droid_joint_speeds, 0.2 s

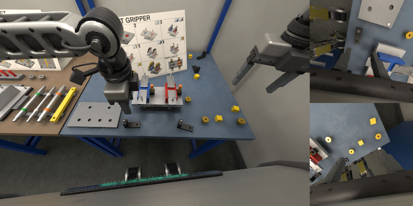R joints 106 82 -85 128 105 -104 -105, 309 -319 206, 1 0 -100, -44 -90 0, 82. L joints 95 29 -88 122 -84 91 -1, 322 59 141, 0 -1 -100, 100 -8 0, 48. Torso joints 384. Base. Head -6 54. Camera 112 -7 427, 58 -6 -81, -10 -100 0

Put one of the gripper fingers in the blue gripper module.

[0.00, 0.00, 0.00, 0.00, 0.00, 0.00, 0.00, 0.26, -0.30, 0.43, -0.27, 0.41, -0.48, -0.21, 0.00, 0.57, 0.000, 0.000, 0.000, 0.00, 0.00, 0.00]
